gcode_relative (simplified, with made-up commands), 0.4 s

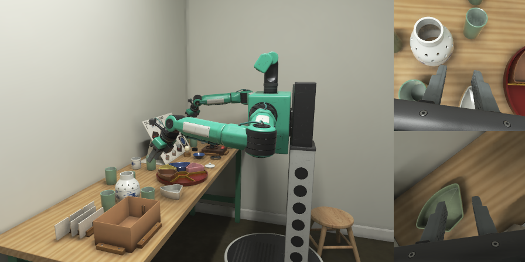R 724 -579 167, 46 -26 -85, -49 -87 1, 36. L 508 496 190, 60 -13 -79, -21 -98 0, 36. Base. Camera -59 1612 559, 30 -93 -20, -95 -31 -1

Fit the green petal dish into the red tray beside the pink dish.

T1 G91 G1 X12.5 Y-3.6 Z-54.3 A0.6 B1.0 C-0.5 S35.9
